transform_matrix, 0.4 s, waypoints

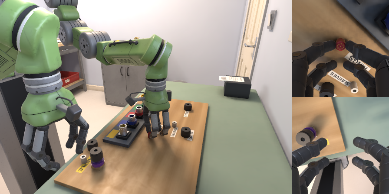R 444 -273 108, 0 0 -100, -24 -97 0, 40, tips 18 -28 147, 18 28 147, -18 28 147, -18 -28 146. L 575 -27 33, 0 0 -100, -63 78 0, 13, tips 18 14 147, 18 -14 146, -18 -13 146, -18 13 146. Base. Camera 729 -501 374, -33 85 -40, 94 35 -2
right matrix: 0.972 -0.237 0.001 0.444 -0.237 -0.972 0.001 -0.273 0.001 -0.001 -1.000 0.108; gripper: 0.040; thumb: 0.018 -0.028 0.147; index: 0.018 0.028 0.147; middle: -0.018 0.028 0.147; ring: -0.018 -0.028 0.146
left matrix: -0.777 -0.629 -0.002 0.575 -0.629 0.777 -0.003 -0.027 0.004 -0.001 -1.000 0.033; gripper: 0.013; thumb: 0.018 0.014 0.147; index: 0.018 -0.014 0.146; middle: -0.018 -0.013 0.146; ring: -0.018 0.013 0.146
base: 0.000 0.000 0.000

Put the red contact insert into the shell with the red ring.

right ring: -0.018 -0.028 0.147
left matrix: -0.777 -0.629 -0.002 0.575 -0.629 0.777 -0.003 -0.025 0.003 -0.001 -1.000 0.039; gripper: 0.000; thumb: 0.018 0.005 0.143; index: 0.018 0.000 0.141; middle: -0.018 -0.001 0.141; ring: -0.018 0.001 0.141
